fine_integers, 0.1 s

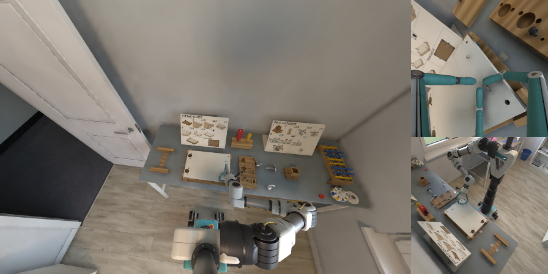R 470 -131 908, 69 14 -71, -69 -15 -71, 16, tips 0 -15 168, 13 7 167, -12 7 167. Base. Camera 48 -5 1984, 57 4 -82, 6 -100 0
46963,-13119,90753,-19060,15462,-6445,1625,0,-1467,16769,1266,721,16723,-1248,704,16735,0,0,0

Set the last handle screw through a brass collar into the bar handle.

46947,-13107,90735,-19060,15462,-6445,1720,0,-1434,16766,1235,723,16736,-1312,735,16727,-1,-22,-1
